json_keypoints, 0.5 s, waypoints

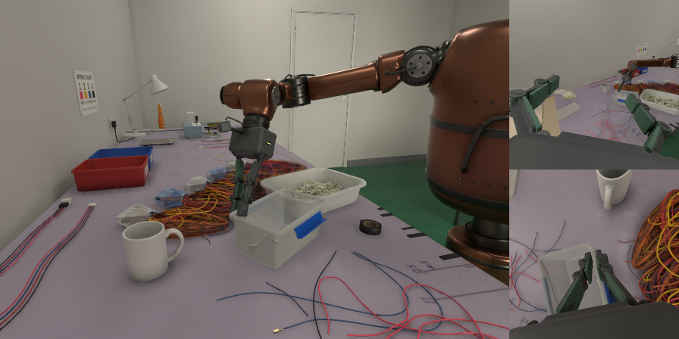R 536 -545 104, 42 2 -91, -14 -99 -9, 9. L 552 104 476, 31 -95 -7, -89 -26 -38, 138. Camera 1030 -198 373, -81 -50 -29, -52 85 -1
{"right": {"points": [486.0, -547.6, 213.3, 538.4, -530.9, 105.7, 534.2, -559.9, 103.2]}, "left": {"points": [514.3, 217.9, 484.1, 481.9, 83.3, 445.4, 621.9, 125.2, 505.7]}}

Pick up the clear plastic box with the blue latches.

{"right": {"points": [486.1, -547.6, 239.0, 538.0, -535.6, 131.0, 535.1, -555.3, 129.3]}, "left": {"points": [514.3, 217.8, 484.0, 481.9, 83.3, 445.4, 621.8, 125.1, 505.6]}}
